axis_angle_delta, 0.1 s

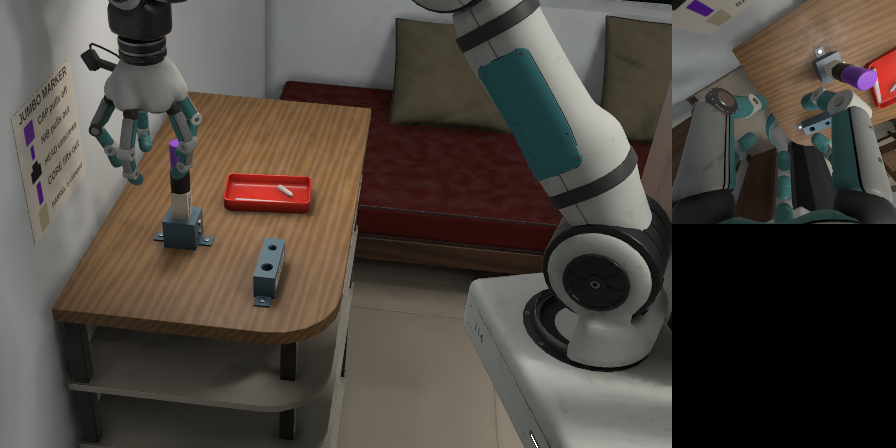R 534 -383 223, 0 0 -100, -99 16 0, 75, tips 0 -46 146, 43 -14 147, 27 37 146, -27 37 146, -43 -14 147. Camera 522 640 813, -20 -80 -57, -98 21 5

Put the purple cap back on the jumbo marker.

done
